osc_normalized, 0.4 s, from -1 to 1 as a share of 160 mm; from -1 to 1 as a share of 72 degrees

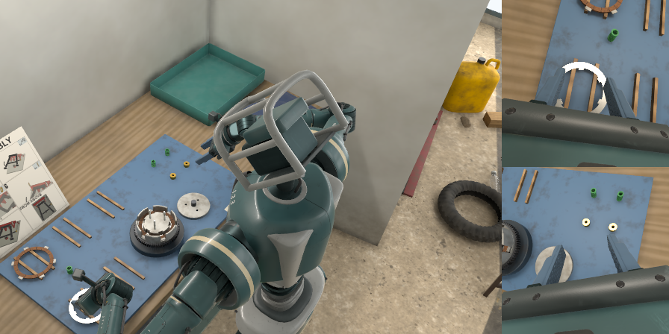R 455 -263 998, 60 27 -75, 41 -91 0, 64. L 411 307 914, 66 0 -75, 1 -100 1, 59. Base. Camera -285 737 2233, 34 -61 -72, -82 -56 9

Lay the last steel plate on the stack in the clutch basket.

[0.000, 0.000, 0.000, 0.000, 0.000, 0.000, -0.16, -0.028, -0.014, -0.145, 0.007, 0.000, 0.001, -0.07, 0.000, 0.000, 0.000]
